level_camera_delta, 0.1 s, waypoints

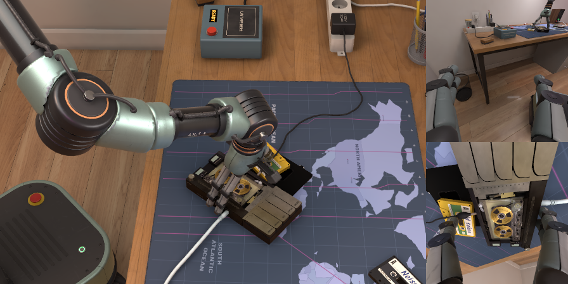R 14 1098 876, -7 98 19, -71 8 -70, 126, tips 0 -78 144, 12 77 145, -12 77 145. L -471 1058 1667, 84 28 -46, -49 4 -87, 126, tips 0 75 145, 12 -74 147, -12 -74 147. Camera 1137, -3 75 67, 100 4 0

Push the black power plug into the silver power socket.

R499502498498500502500t500500500i500500500m500500500 L499500501
